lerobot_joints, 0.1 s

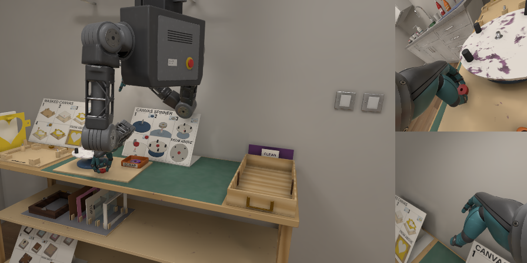R joints 13 21 -22 132 -23 -100 79, 522 -248 388, 52 6 -85, 50 -83 25, 49, tips 15 3 125, 14 90 125, 6 44 74, -10 40 66. L joints -3 9 -56 95 -32 -102 113, 303 67 26, 0 0 -100, -51 -86 0, 22, tips 15 -30 123, 24 -68 125, 6 -67 124, -10 -40 64. Torso joints 606. Base. Camera -767 862 533, 55 -81 -23, -82 -57 5
{"right_j1.pos": 13.1, "right_j2.pos": 20.9, "right_j3.pos": -21.6, "right_j4.pos": 131.6, "right_j5.pos": -22.8, "right_j6.pos": -100.3, "right_j7.pos": 79.4, "right_grip.pos": 51, "right_thumb_x.pos": 14.6, "right_thumb_y.pos": 3.1, "right_thumb_z.pos": 124.7, "right_index_x.pos": 14.5, "right_index_y.pos": 90.4, "right_index_z.pos": 125.4, "right_middle_x.pos": 6.0, "right_middle_y.pos": 43.6, "right_middle_z.pos": 73.9, "right_ring_x.pos": -9.9, "right_ring_y.pos": 40.2, "right_ring_z.pos": 65.9, "left_j1.pos": -3.1, "left_j2.pos": 8.8, "left_j3.pos": -55.6, "left_j4.pos": 95.3, "left_j5.pos": -31.6, "left_j6.pos": -101.6, "left_j7.pos": 112.5, "left_grip.pos": 23, "left_thumb_x.pos": 15.0, "left_thumb_y.pos": -29.7, "left_thumb_z.pos": 123.4, "left_index_x.pos": 23.9, "left_index_y.pos": -67.7, "left_index_z.pos": 125.0, "left_middle_x.pos": 6.1, "left_middle_y.pos": -66.8, "left_middle_z.pos": 124.2, "left_ring_x.pos": -9.9, "left_ring_y.pos": -40.3, "left_ring_z.pos": 63.8, "t1.pos": 606.2, "forward.pos": 0.0, "left.pos": 0.0, "turn_left.pos": 0.0}

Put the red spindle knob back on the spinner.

{"right_j1.pos": 13.1, "right_j2.pos": 20.9, "right_j3.pos": -21.6, "right_j4.pos": 131.6, "right_j5.pos": -22.8, "right_j6.pos": -100.3, "right_j7.pos": 79.4, "right_grip.pos": 51, "right_thumb_x.pos": 14.6, "right_thumb_y.pos": 2.9, "right_thumb_z.pos": 124.7, "right_index_x.pos": 14.6, "right_index_y.pos": 91.0, "right_index_z.pos": 125.4, "right_middle_x.pos": 6.0, "right_middle_y.pos": 43.6, "right_middle_z.pos": 74.0, "right_ring_x.pos": -9.9, "right_ring_y.pos": 40.3, "right_ring_z.pos": 65.7, "left_j1.pos": -3.1, "left_j2.pos": 8.8, "left_j3.pos": -55.6, "left_j4.pos": 95.3, "left_j5.pos": -31.6, "left_j6.pos": -101.6, "left_j7.pos": 112.5, "left_grip.pos": 7, "left_thumb_x.pos": 19.6, "left_thumb_y.pos": -65.8, "left_thumb_z.pos": 106.6, "left_index_x.pos": 20.8, "left_index_y.pos": -47.3, "left_index_z.pos": 117.9, "left_middle_x.pos": 4.9, "left_middle_y.pos": -49.4, "left_middle_z.pos": 116.7, "left_ring_x.pos": -9.9, "left_ring_y.pos": -40.3, "left_ring_z.pos": 60.9, "t1.pos": 606.2, "forward.pos": 0.0, "left.pos": 0.0, "turn_left.pos": 0.0}
